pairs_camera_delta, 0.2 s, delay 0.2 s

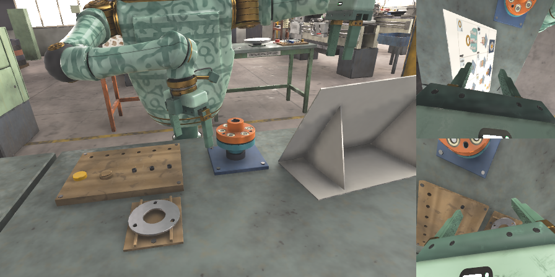R -40 -5 691, 14 89 44, 69 23 -68, 110. L 319 -209 664, -4 91 40, -12 -40 91, 60. Base. Camera 408, -5 -90 -43

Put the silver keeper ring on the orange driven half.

R: position x=-61 y=+53 z=-53 rotation rx=+2.3 ry=+12.8 rz=+4.2 | L: position x=+0 y=+0 z=+0
